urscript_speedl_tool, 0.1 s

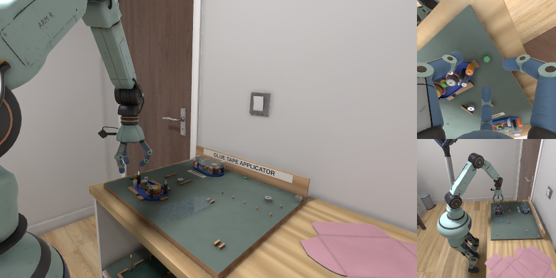R -269 284 759, -1 100 -1, 30 1 95, 64, tips 0 -49 147, 31 18 138, -31 18 138. Base. Camera 357, 1 23 97, 100 -4 0

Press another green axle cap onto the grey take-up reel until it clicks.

speedl(in_tool([-0.007, 0.006, 0.093, 0.00, 0.00, 0.00]), a=5)
rq_move(177)
set_thumb([0.000, 0.025, -0.030])
set_index([-0.039, -0.012, 0.009])
set_middle([0.025, -0.021, 0.001])
set_base([0.000, 0.000, 0.00])
